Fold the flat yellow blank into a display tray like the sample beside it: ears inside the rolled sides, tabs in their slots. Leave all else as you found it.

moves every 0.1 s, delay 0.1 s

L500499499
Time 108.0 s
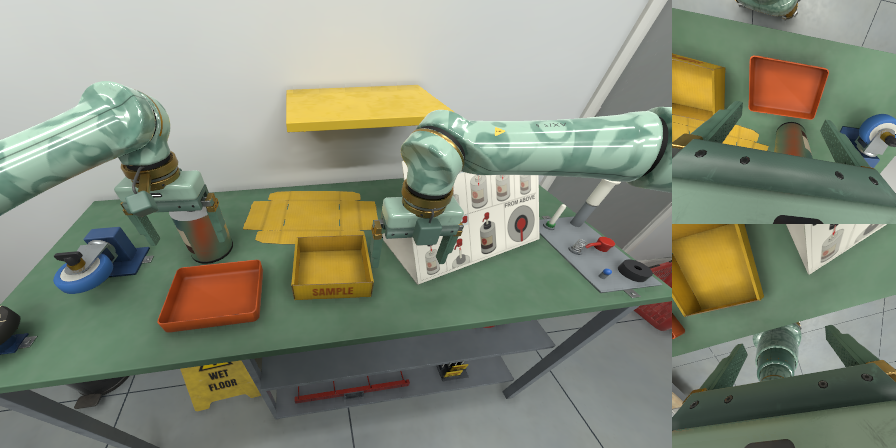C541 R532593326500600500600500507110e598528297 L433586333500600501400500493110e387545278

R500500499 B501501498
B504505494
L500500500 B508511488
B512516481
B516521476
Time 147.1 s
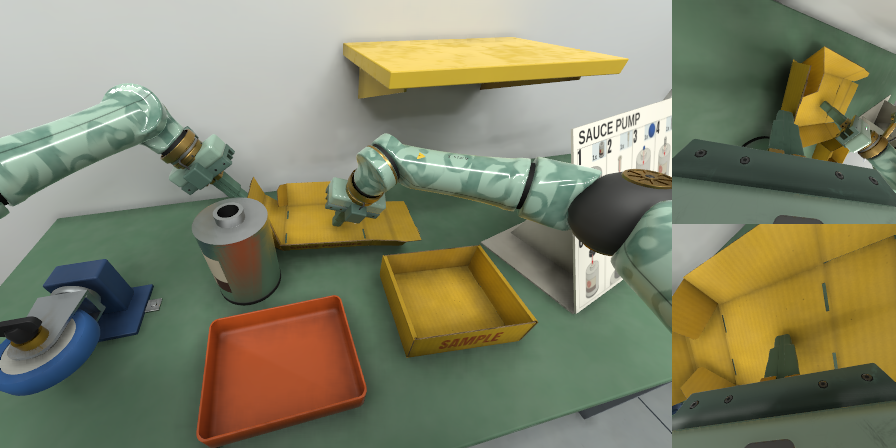C541 R500600363464587534593534511000e578546303 L455582360555582514582444507000e399540284

L533489504
L531494503
L527496503
L514487500e507490503
L502477498e499484498
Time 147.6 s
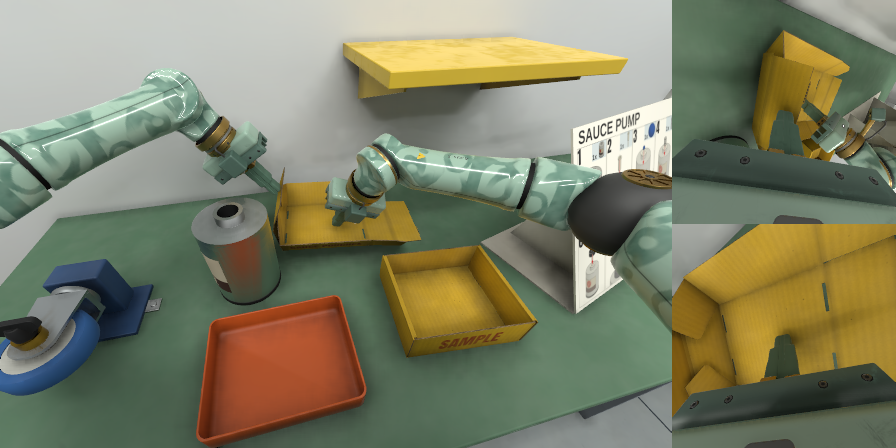C541 R500600363464587534593534511000e578546303 L471577361556582513582443508000e407538289

L501474497
L508479498
L518494501501501503500
L523510503501501507500
L519527504500501508500
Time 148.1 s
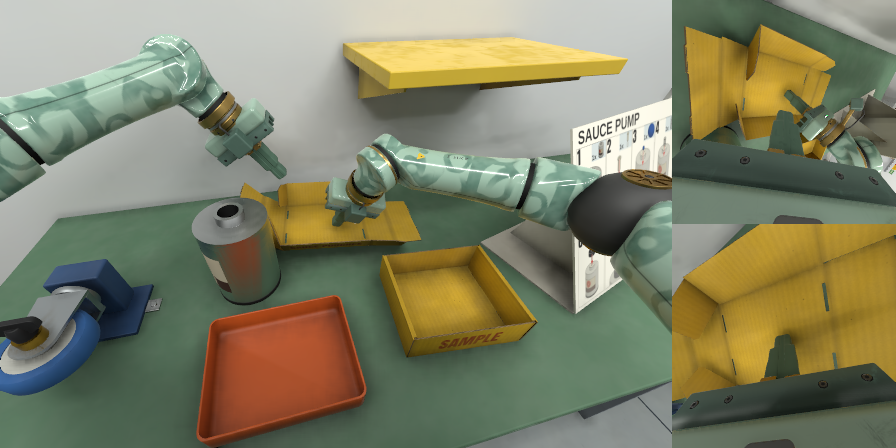C541 R500600363464587534593534511000e578546303 L476568360553583514584445506000e410532289

L511539504500500508500
L505546504501500509500e512513505
L502547503501501509500e511513504
L500546502501501508500e511515505
R499509499 L499543502501500508500
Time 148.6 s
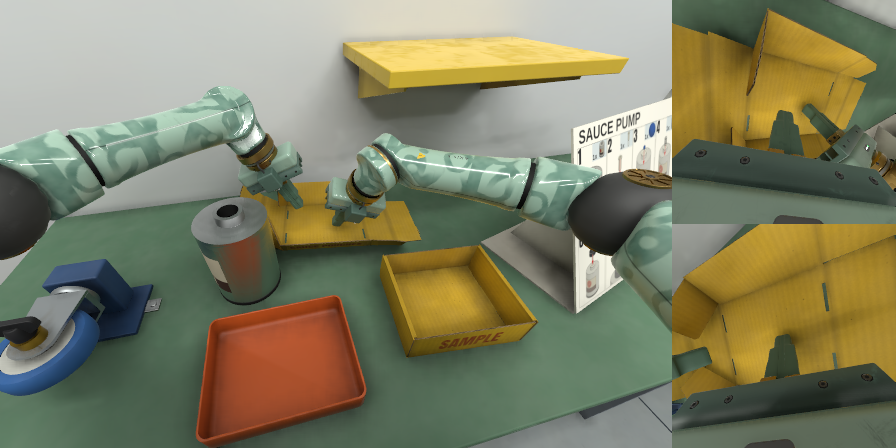C541 R500600363464587534593534511000e578545303 L481587361541590514591458505000e419537293

R499503499 L500534502501500507500
R502496500 L500524501500500505500
R512492504501504499500 L500511500
R525491511504508498500 L499509500500500501500
R538492516505510498500
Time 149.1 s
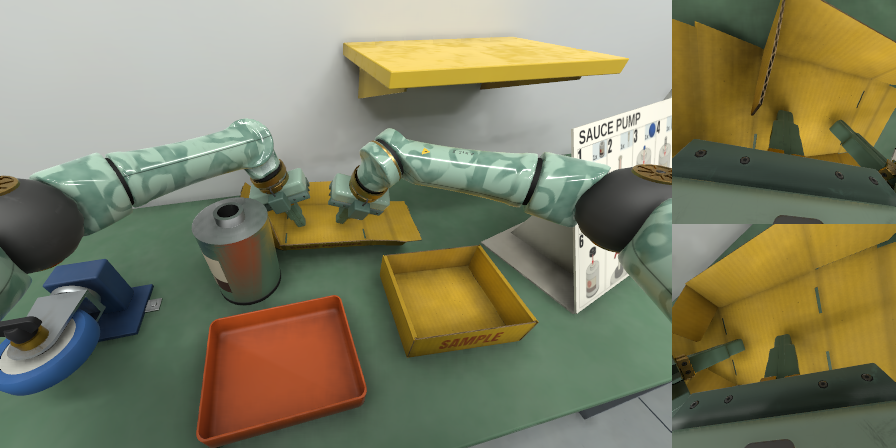C541 R504598364467587536594533508000e579544303 L481601362532594515594467504000e423542294

R546493519505510498500
R550495520504510497500
R550498522504510497500
R546500527504508498500
R539501534503506498500
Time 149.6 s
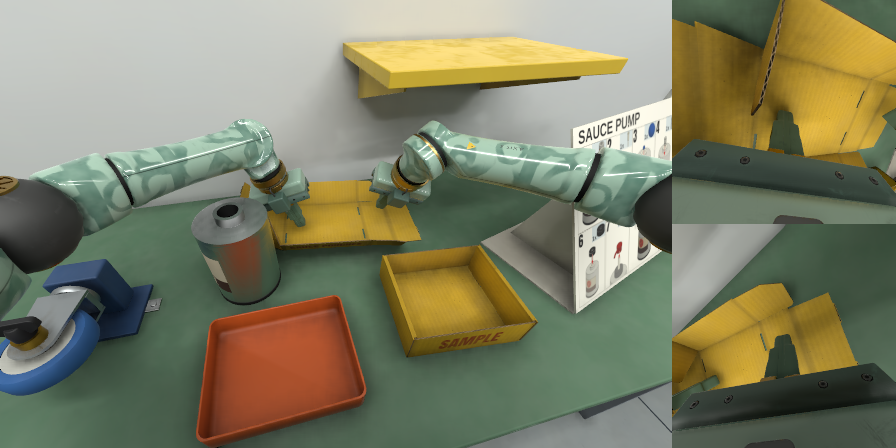C541 R529595375478585548596529493000e591541299 L481601362532594515594467504000e423542294

R523501544502504499500
R508501551
R499501547
R496501538
R497500523
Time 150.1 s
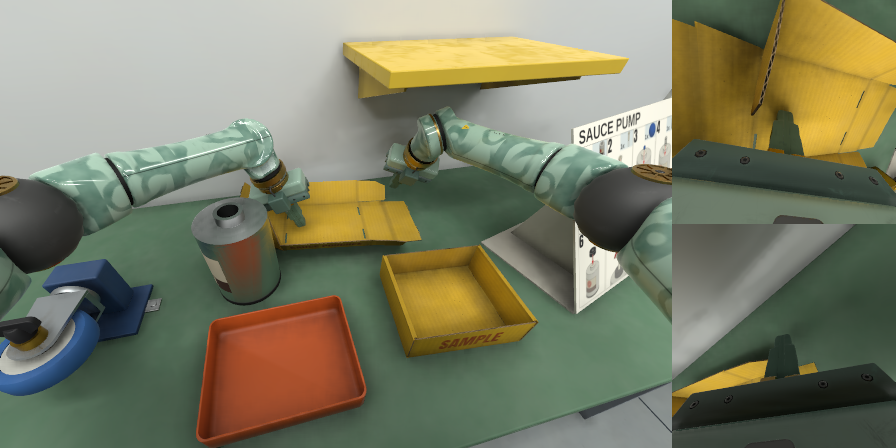C541 R537596397481584551595528489000e579544303 L481601362532594515594467504000e423542294

hold
hold
R499501501
hold
hold
R499501501
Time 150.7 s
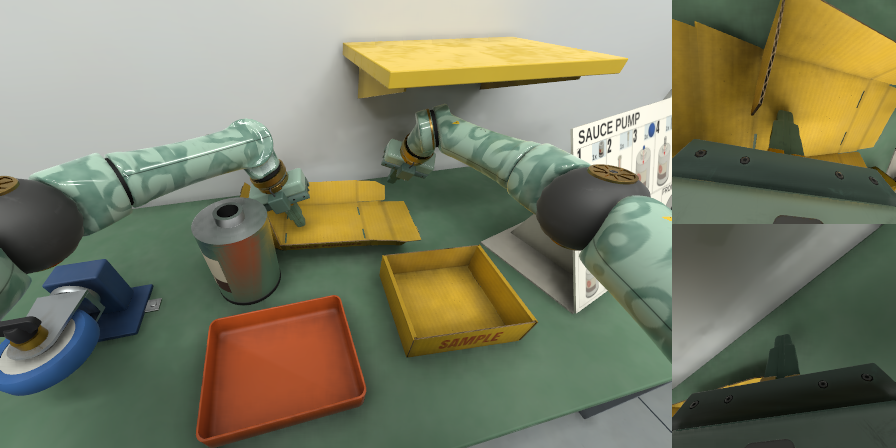C541 R537595401481584551595528489000e569545305 L481601362532594515594467504000e423542294

hold
R493500500
R480498498
R469498497
R468499498
R477499493
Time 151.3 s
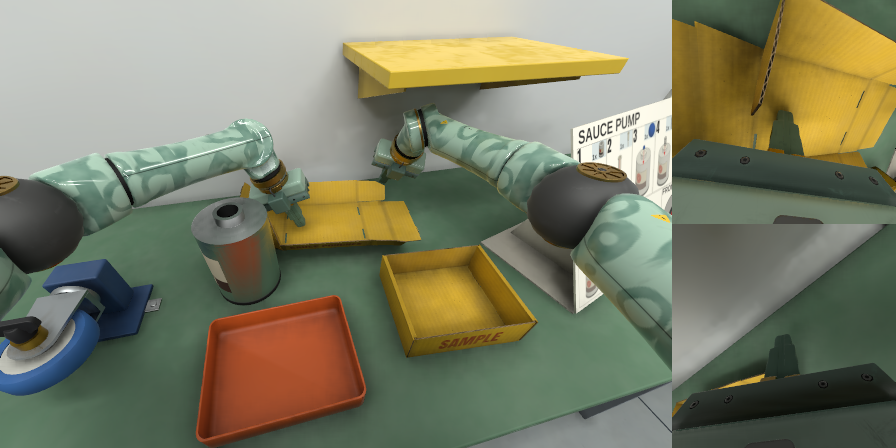C541 R529595400481584551595528489000e565545305 L481601362532594515594467504000e423542294

R492497481
R505496471499499501500
R507498466499499502500
R502499466499498503500
R495499468499497504500
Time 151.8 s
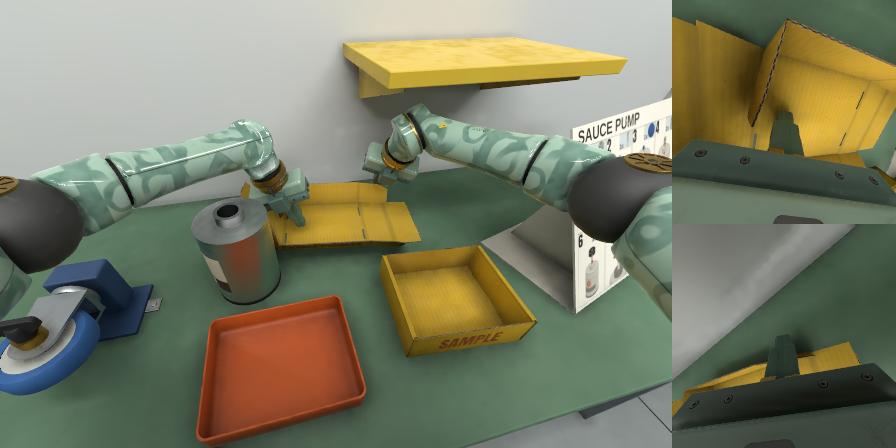C541 R525592389480583552595529490000e578541303 L481601362532594515594467504000e423543294

R486499472499496506500
R478500477498495507500
R473500485498495508500
R471501493499494509500
R472504500499494510500
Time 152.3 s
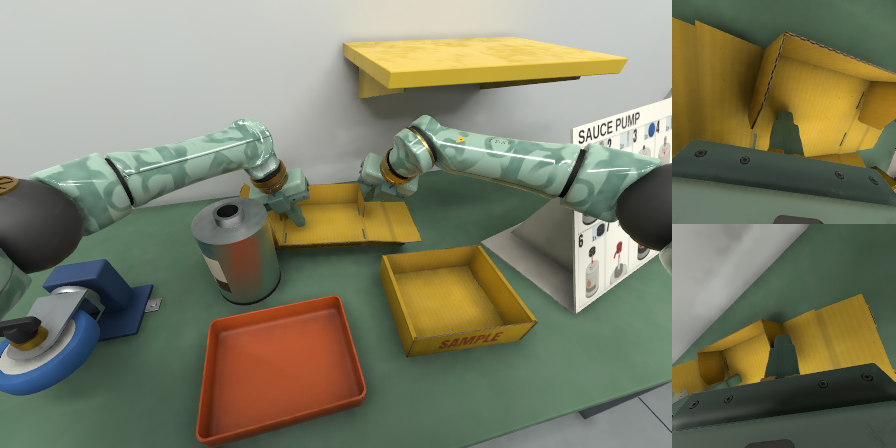C541 R516592375468581548592539496000e587542300 L481601362532594515594467504000e423542294

R475507506499495509500
R479508509499496506500
R485507510500497504500
R491506509
R496503503
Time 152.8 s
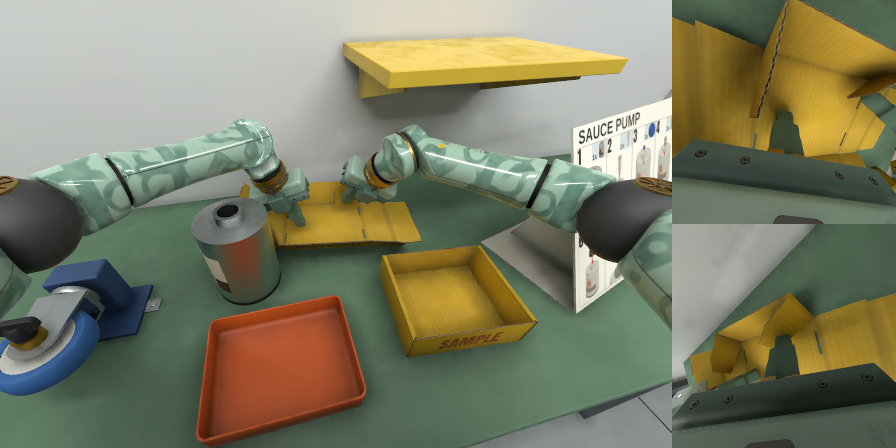C541 R504595378453577544586551503000e580548302 L481601362532594515594467504000e423542294

R500498489
R505494475
R511493463
R518496458499499499500e538498485
R530501465499498496500e538498483
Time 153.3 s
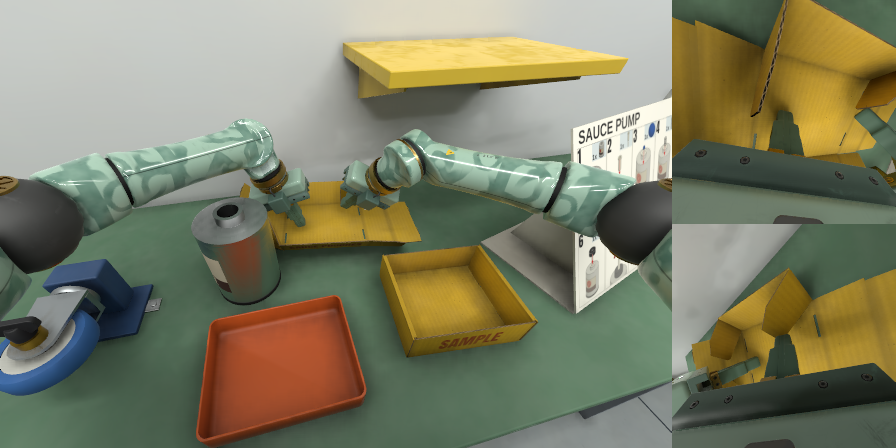C541 R506593369453576545586551503000e588547300 L481601362532594515594467504000e423542294

R541505477499497493500e535494482
R549506491499496491500
R553504499499495490500
R553504499499496490500
R547503491499496490500
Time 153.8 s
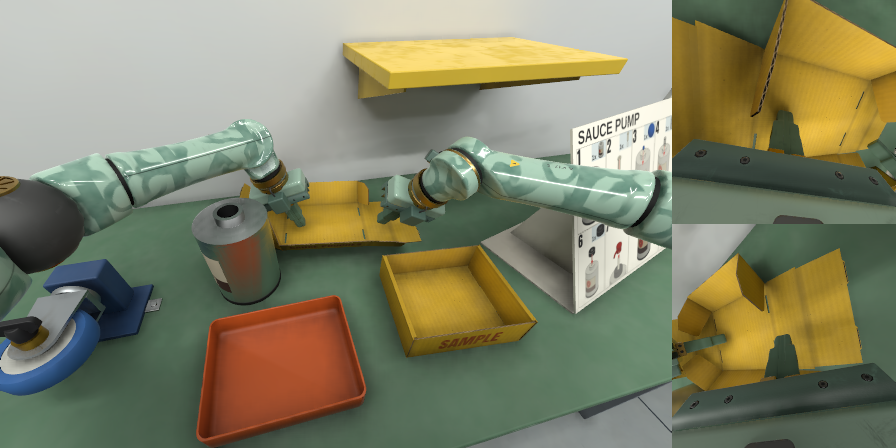C541 R528594358460582542591540508000e606544291 L481601362532594515594467504000e423543294

R531503473499496490500
R516502459499496490500
R506501458500496490500
R502501467499497491500
R500502482499498494500
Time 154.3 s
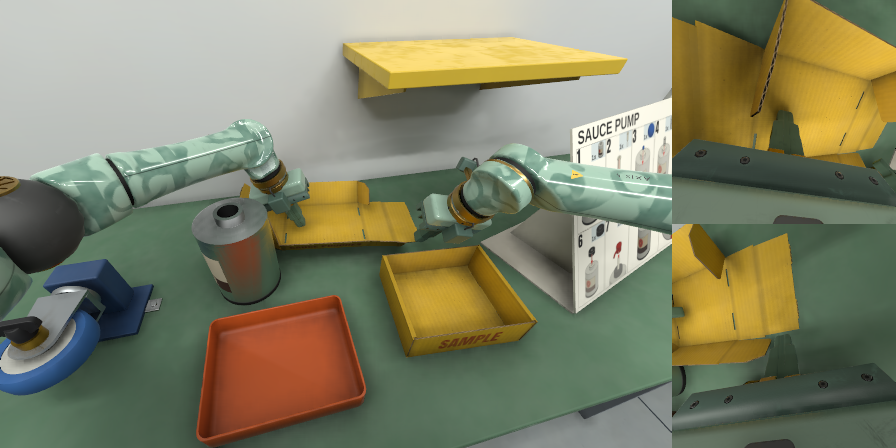C541 R542595343472588539596524515000e617539281 L481601362532594515594467504000e423543294

hold
hold
hold
hold
R500500501
R495500500
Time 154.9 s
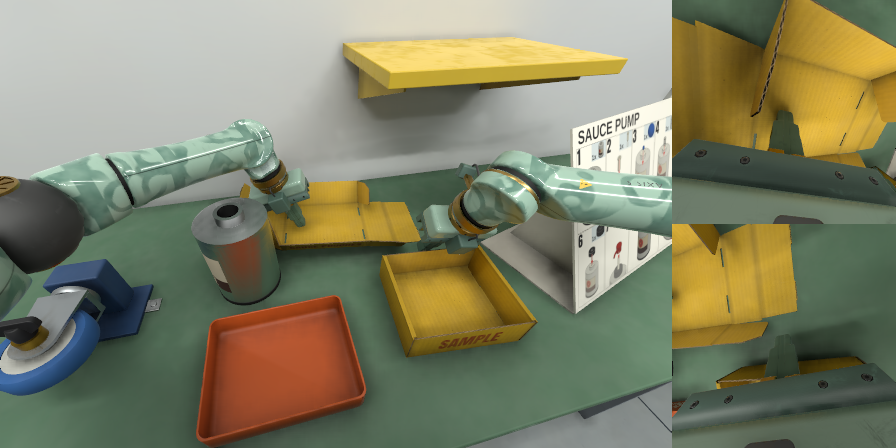C541 R542596338476589538597519517000e617538281 L481601362532594515594467504000e423543294

R481501497500501500500
R468501494
R466501495
R473499501
R488495514500500501500
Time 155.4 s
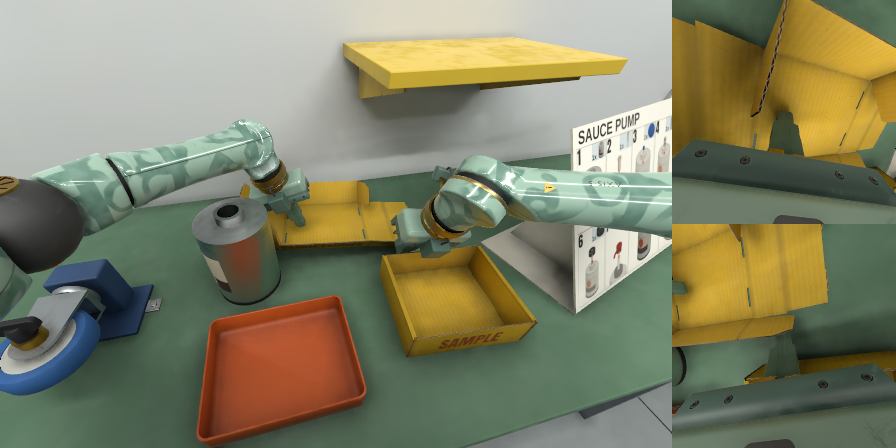C541 R530596336476589538597519516000e610538287 L481601362532594515594467504000e423543294

R498492526499499503500
R497493532499499504500
R490495532500498504500
R481497526500498505500
R475499520500498506500
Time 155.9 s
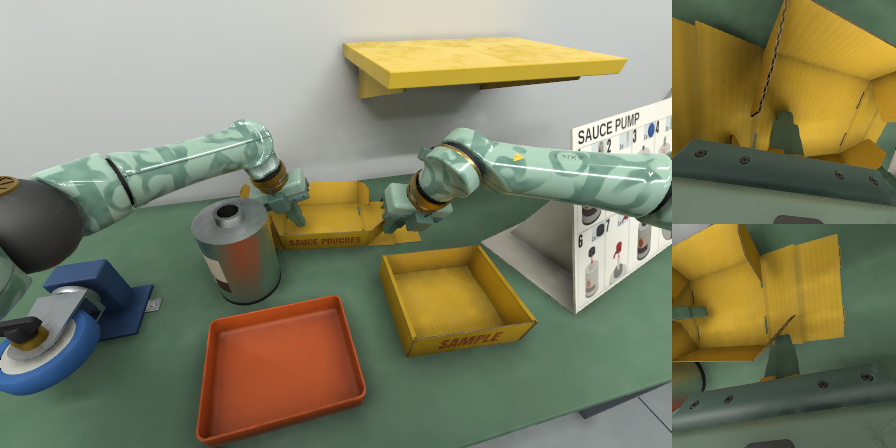C541 R526592350471588537595524518000e604538292 L481601362532594515594467504000e423543294

R472501512500497506500
R471501504500497507500
R472504496500497508500
R476507491500497507500
R482508489500498505500
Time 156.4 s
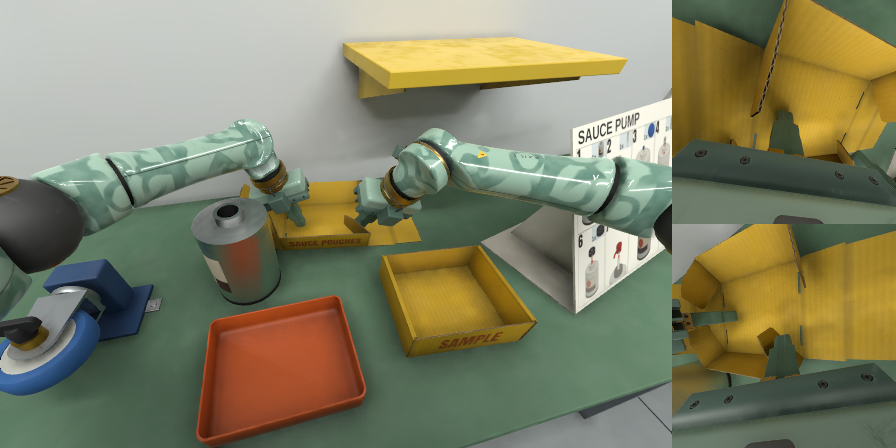C541 R511593353458584534590536523000e596543297 L481601362532594515594467504000e423543294

R487507489500499504500
R491505492500499502500
R496501498
R499492511
R504484524
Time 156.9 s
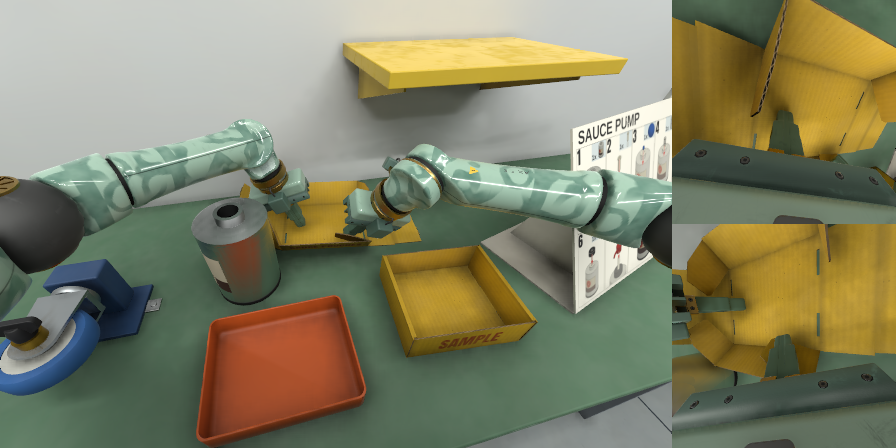C541 R506595349454582533588540524000e595546297 L481601362532594515594467504000e423543294

R513478534
R525478535500501499500
R540487525501502495500
R551499513502504491500
R556507505504507487500
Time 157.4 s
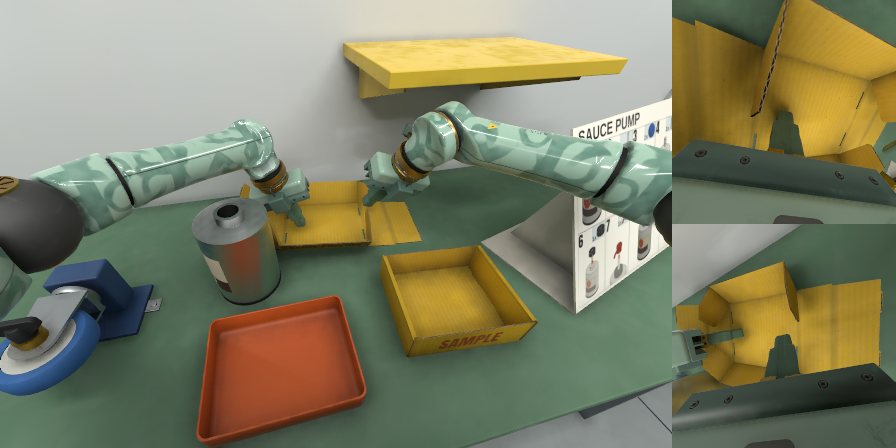C541 R519586363458584535591536523000e595540297 L481601362532594515594467504000e423543294

R555513500505508485500
R553519498505508484500
R547523498504508484500
R533528498503508486500
R518528499503506489500
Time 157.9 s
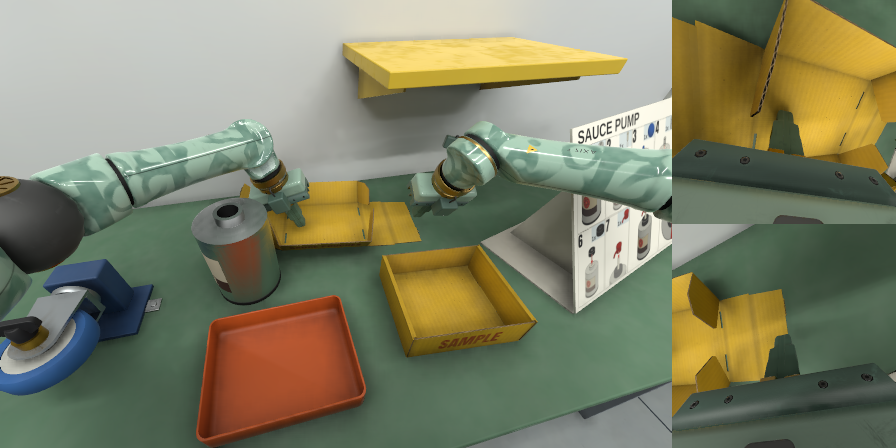C541 R547595363488588546599508511000e606537290 L481601362532594515594467504000e423543294

R507520499
R502511500500501498500
hold
hold
R495504499 L500505500
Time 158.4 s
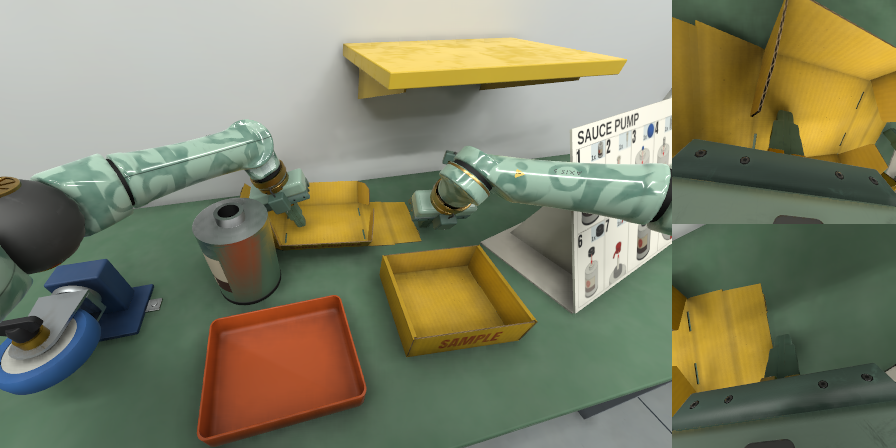C541 R550601363496587549600500507000e606539291 L481601363532594515594467504000e424543294

R491503497 L500503499
R489502497 L500502499
R489501498
R492495499
R493489499
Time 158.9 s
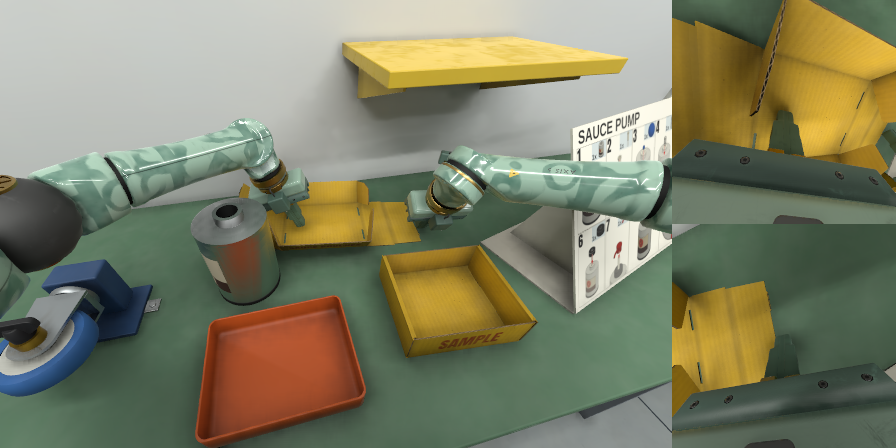C541 R548601362497588548600499506000e605538291 L480601362531594515595468504000e423542294

R492483499
R490481499
R488482500
R487483500
R488484499
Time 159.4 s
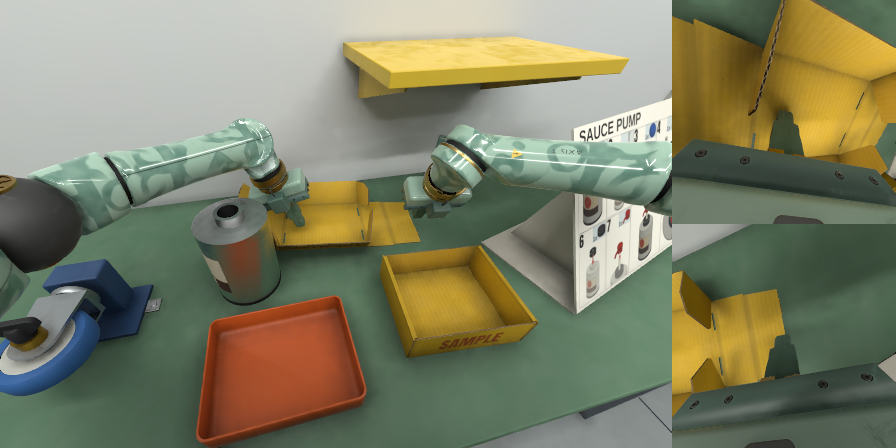C541 R544592361497588548600500507000e603534292 L481601362531594515595468504000e423542294

R491488499500500500500
R502500500
R514514501
R519522501
R517523501
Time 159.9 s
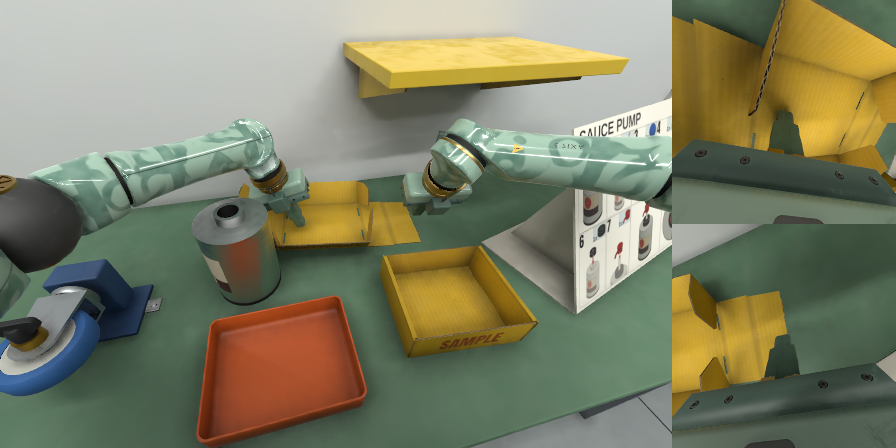C541 R545592361497588548600500507000e603533292 L481601362531594515595468504000e423542294

R509521500 L501502500
R501517500
R495511500
R493502500500500501500
R493493499499500508500
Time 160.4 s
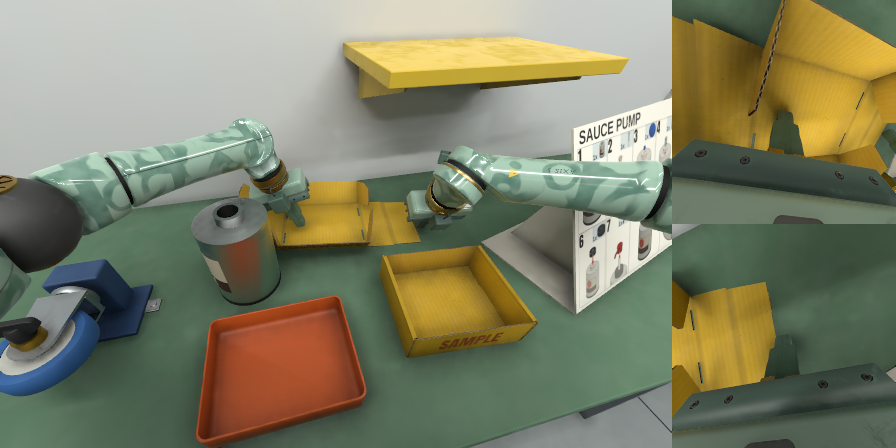C541 R547601362497588548600500507000e605538291 L481601362531594514595468504000e423542294

R493485499499500515500
R492481499499499519500
R490480499499499520500 L502503499
R487480499499500520500 L502507499
R484478499499500518500 L502510499
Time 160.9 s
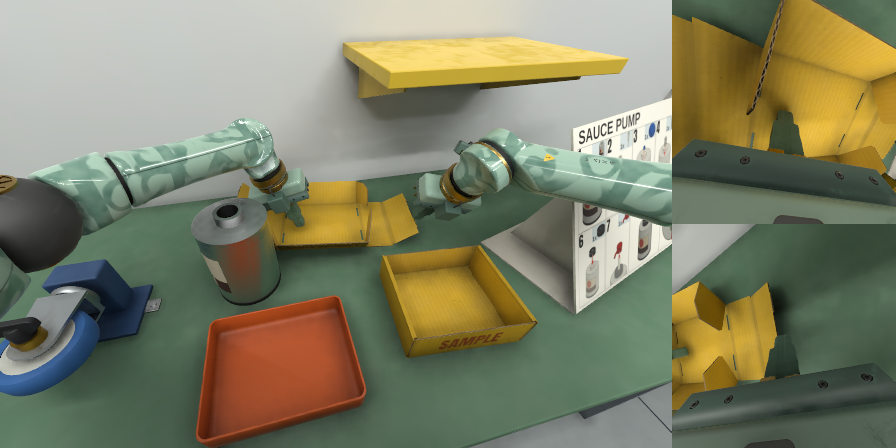C541 R544593361472584547596528507000e611540287 L480601362531594515595468504000e423542294

R481477499499500511500
R478477499
R473477499
R471480499
R469484499
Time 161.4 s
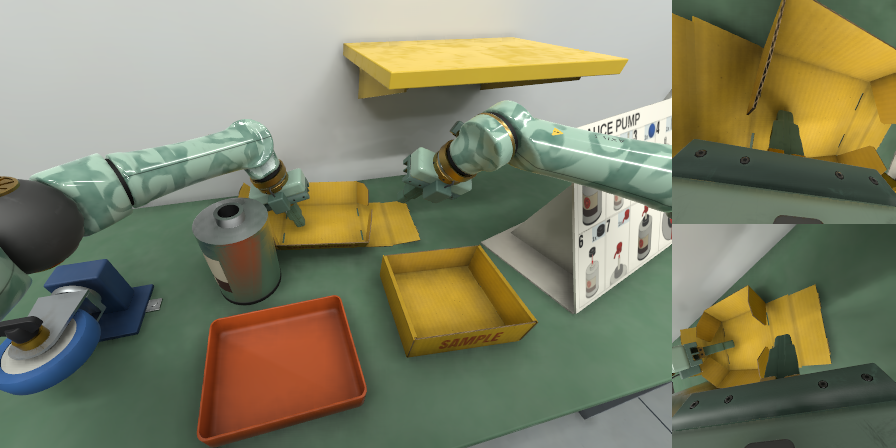C541 R532580360461580546591540506000e609539288 L481601362531594515595468504000e423543294

R468489499
R469494499
R476499499 L502510499
R505502501
R534505503
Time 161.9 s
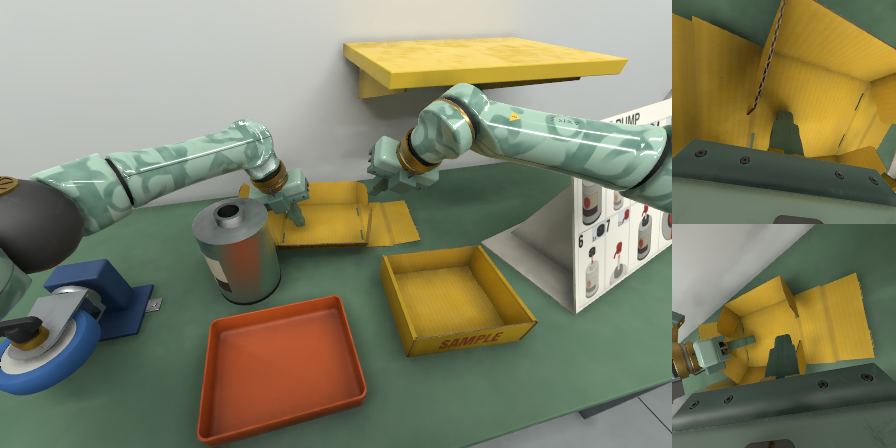C541 R518576360462580546591540506000e599536295 L481601362531594515595468504000e423543294

R546513504
R542519504 L502510499499499500500
R530519503 L502507499497492500500
R518515502 L502503499496485501500
R508508501500500500500 L503498499495482502500
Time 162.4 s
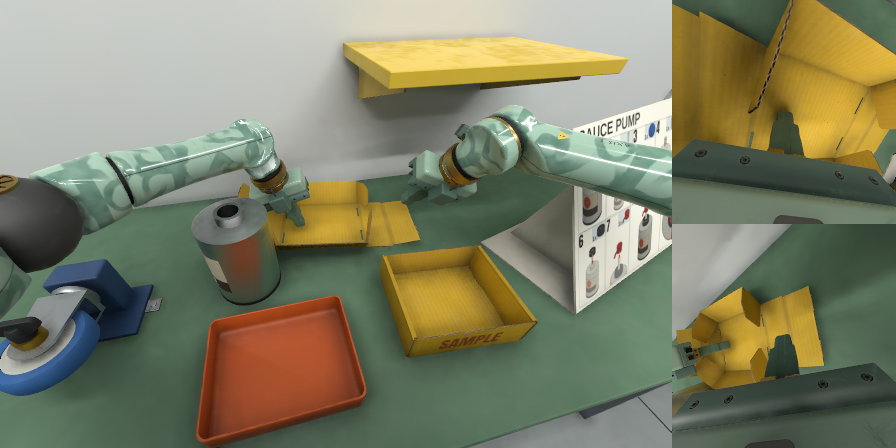C541 R537584361461580546591541506000e611540287 L480601362530594515594468512000e423542294

R503502500 L503493499495481502500e507487500
L501488500496480501500e507483501
L500483500496480501500
L501481499496481501500
L501480500496482502500
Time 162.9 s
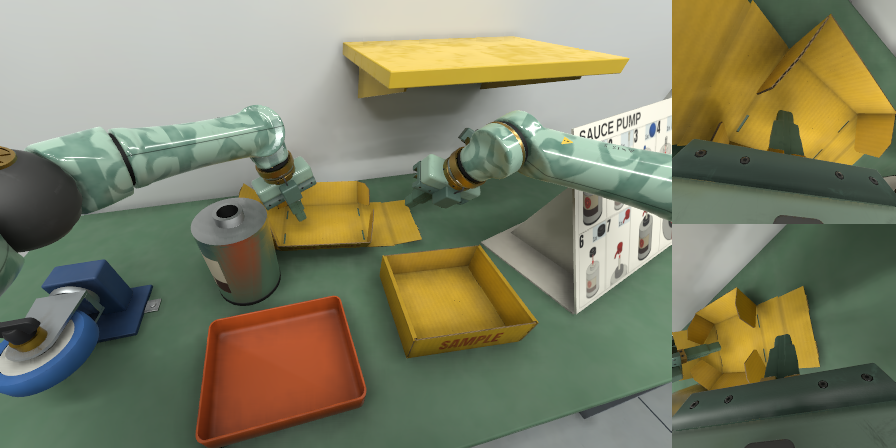C541 R539585361461580546591541507000e612541285 L481596362521596516584474547000e427535294

L500480500495482502500
L500480500495481502523
L498480499496481502500
L495481499496481502532
L491482499496481502500
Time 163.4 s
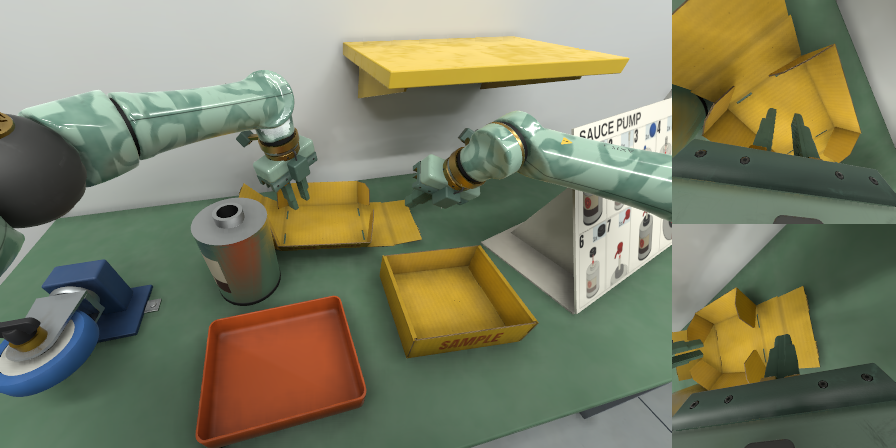C541 R539585361461580546591541507000e612541285 L481585362513598514563481575038e433528294

L489484498495482501522
L486488497495482501500
L483493497496481502522
L483496497496481502500
L485500497495482502520
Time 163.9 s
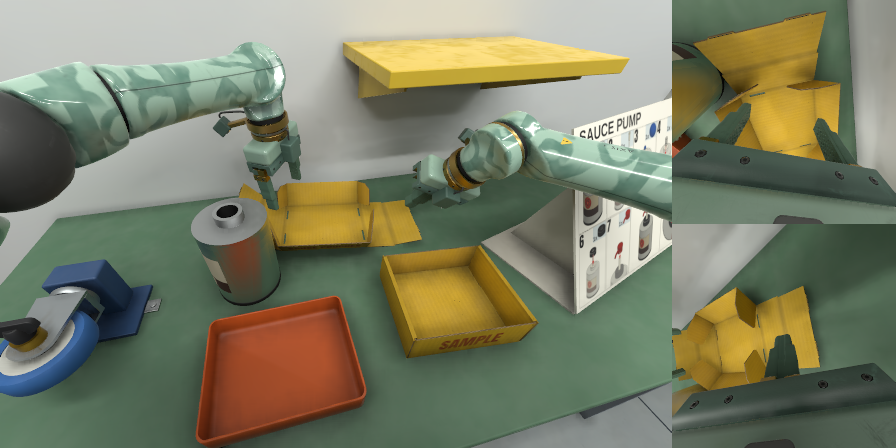C541 R539585361461580546591541507000e612541285 L474579361506599509533489594089e434523293

L489504498495482502500e504508502
L492506499496481502500e505511503
L494506499496481502500e508511503
L496505499496483502500e511510502
L499504499497490501500
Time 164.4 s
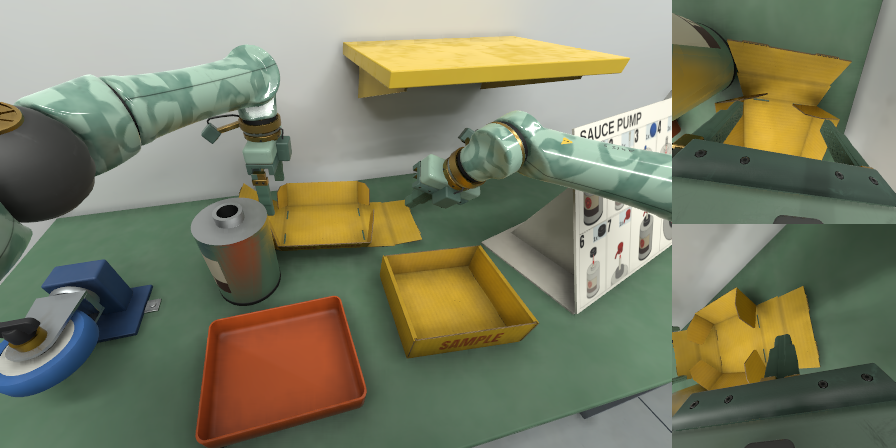C541 R539585361461580546591541507000e612541285 L468581361500600502499498600109e436526294

hold
hold
hold
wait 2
L500499499
L500499498
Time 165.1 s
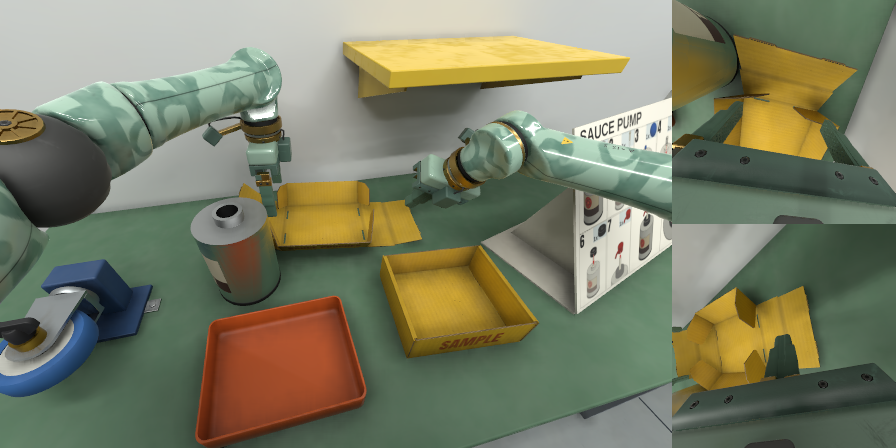C541 R539585361461580546591541507000e612541285 L468582360500600500493500600109e438528294

hold
hold
hold
R510504500501500493500 L508498500501500498460
R520509500501500485500 L516498500503500497460
R525518500501500481500 L523504499503500496460
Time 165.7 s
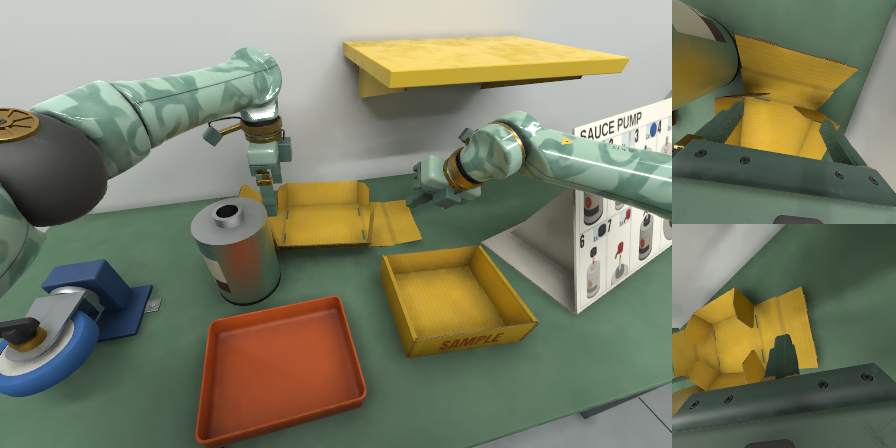C541 R539585361462580546592539507000e612540285 L469582360500600500493500600106e438528294

R525527500501500481500 L525513499503500496460
R516531499501501481500 L518526500503500496460
R506528499501501483500 L510534500502501496471
R499518499501500489500 L503536500502501495500
R499509499 L501532500503500495500
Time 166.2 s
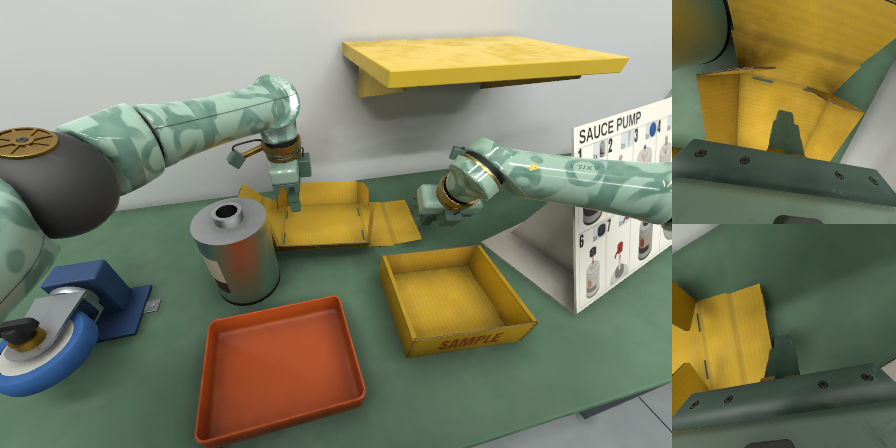C541 R550599361494588548600504507000e608539289 L479592360508600505493495600000e438533295

L501524499503500496500
L501517499503501497500e489506499
L500509500502500498500e493501499
L500509500500500499500
hold
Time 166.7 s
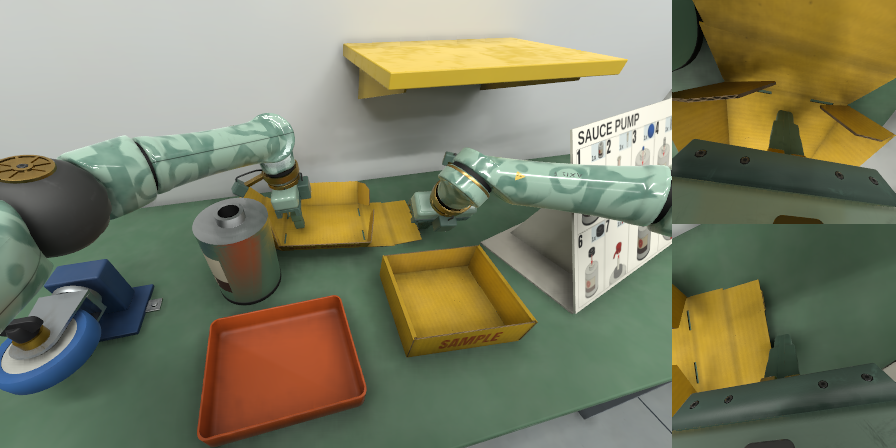C541 R550601362497587549600500507000e606539291 L480602361515598511493490599000e432538296

hold
R497502499 L500505499
R493501498 L500502499
R490500498
R488499498499500502500
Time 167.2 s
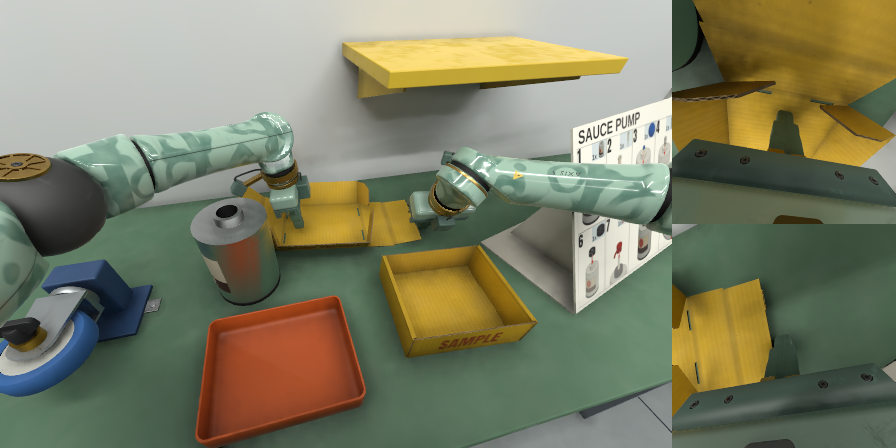C541 R548601361497587549600500506000e606539290 L480601360515598510494491599000e431537295

R491493499499500508500
R492485500499499515500
R492481500499499520500
R491480499499500521500
R488479499499500519500 L502506498
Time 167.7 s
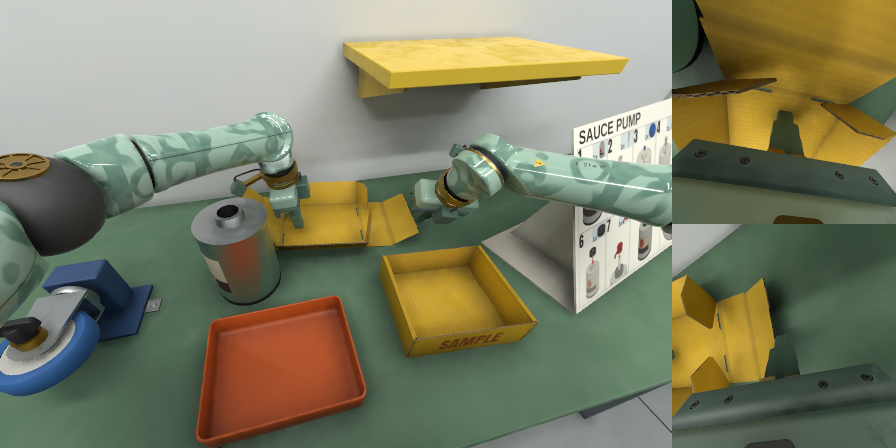C541 R545595361478585547597522507000e609540288 L480601360515598510494491599000e432537295

R485478499499500517500 L501509498
R482477499499500511500 L501510499
R479477499
R474478499
R470480499
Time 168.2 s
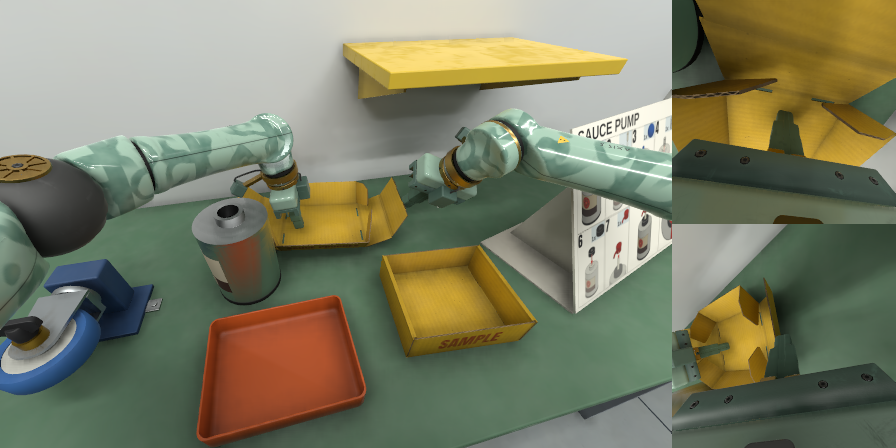C541 R535583360461580546591541506000e611541287 L480602361515598511493490599000e431538295

R468485499
R467489499
R469494499
R473498500
R484500500
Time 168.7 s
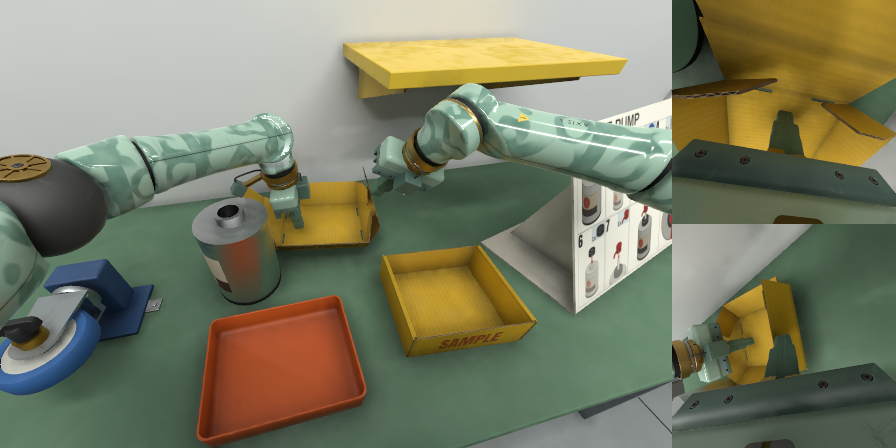C541 R520576359461580546591541506000e601536294 L480602361515598511493490599000e432538295

hold
R500501501
hold
hold
hold
R520503502
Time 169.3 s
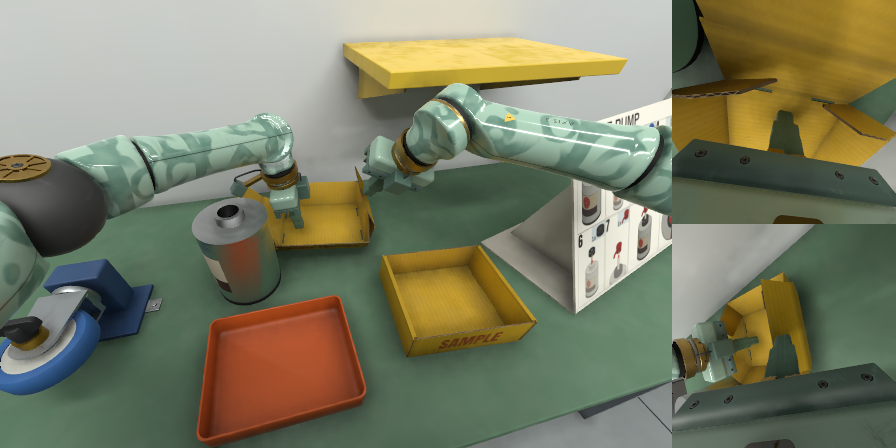C541 R516576359461580546591541506000e598536296 L480602361515598511493490599000e432538295

R539506503500501500500
R545513504
R540519504 L502508499
R528519503 L502497500498500502500
R518515501 L502482501496500504500
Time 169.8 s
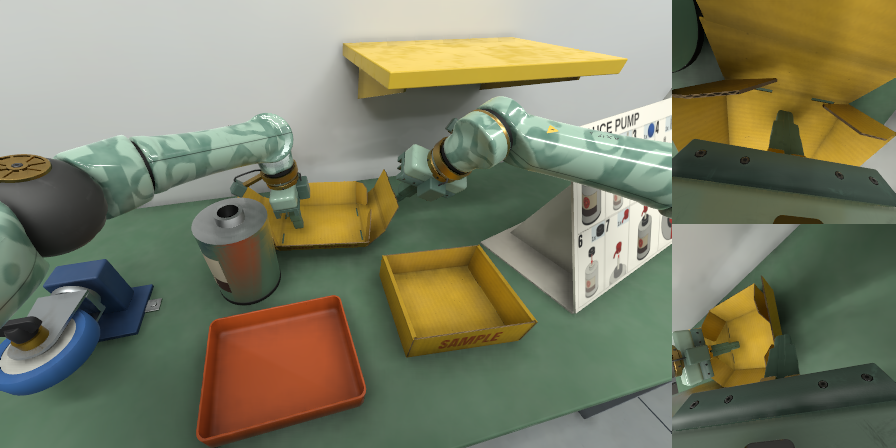C541 R533581360461580546591541506000e609539288 L480602361515598511493490599000e432538295

R508507500 L501461502496500504500
R502501499 L497450501497500505540
L483455499497500505540
L470468497497500505540
L469488497497500505540e488491498
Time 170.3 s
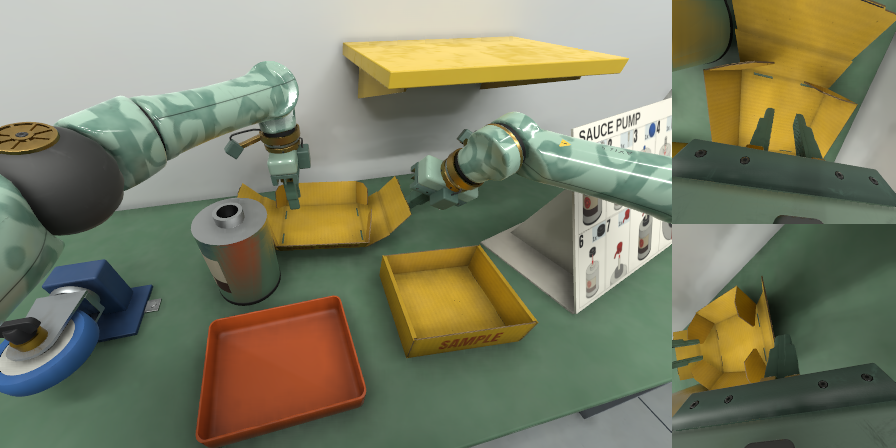C541 R537585360461580546591541505000e612541286 L477584361506600504494496600040e439530295

Re500496500 L476505497497500505540e495498500
L488508498498500503530
hold
hold
hold
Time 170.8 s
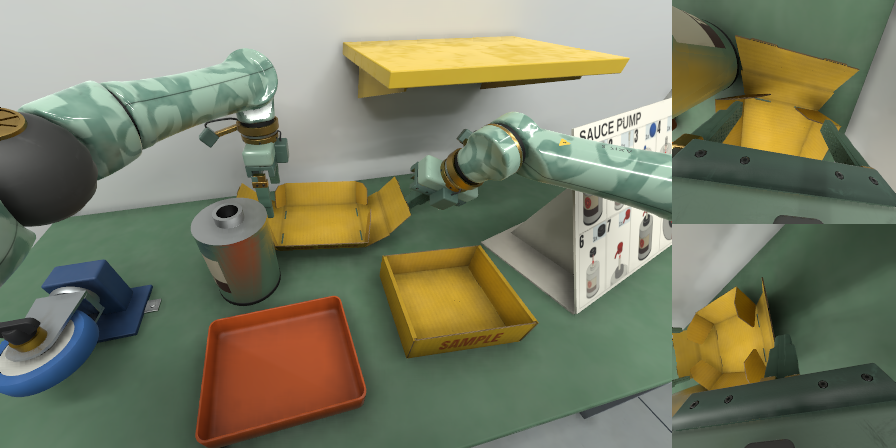C541 R537585360462580546591541505000e612540286 L467582360500600500494500600110e435527294

hold
L498505498500505500500
L497509496500510500500
L497508498500507500500
L499504500500503500485
L502504501
